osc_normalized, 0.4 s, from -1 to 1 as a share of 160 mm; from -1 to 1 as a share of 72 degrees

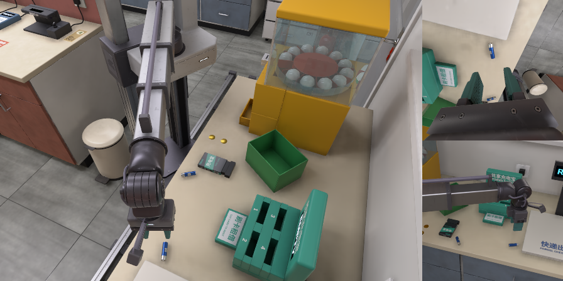R 646 -408 963, 0 0 -100, -62 -78 0, 42. Camera 952 -490 1615, -52 42 -75, 62 78 1

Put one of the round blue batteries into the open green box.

[0.000, 0.000, -0.250, 0.000, 0.000, 0.000, 0.10]
